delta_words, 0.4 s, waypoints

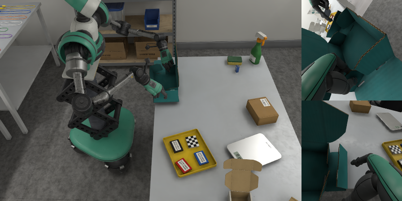R -31 1066 1164, -3 93 37, 91 18 -38, 96, tips 15 -13 123, 24 102 126, 6 106 126, -10 41 66, -21 39 59. L 57 1130 1457, 35 94 -1, 2 0 100, 0, tips 17 -44 123, 16 -55 126, 6 -45 62, -10 -43 56, -22 -42 51. Base. Camera 1917, -4 70 72, 100 6 0

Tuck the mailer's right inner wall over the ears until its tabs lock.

R left 20 down 26 near 2 tipaway 2 cw 23 tipleft 12t500500500i500504498m500500500r501499499l501500500 L left 1 down 12 away 1 tipleft 1t504467480i508539475m500500500r500501500l500500500 B500500500
